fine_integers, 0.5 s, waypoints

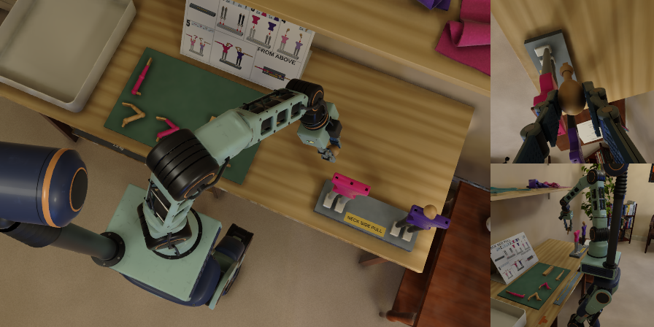R 378 -302 304, 2 -40 -92, 100 -1 3, 30. Base. Camera -48 -233 1481, 25 10 -96, 39 -92 0
37813,-30236,30373,20052,19626,-3823,3023,0,0,0

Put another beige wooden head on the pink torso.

32829,-38994,34107,19870,19716,-4220,0,1,6,0
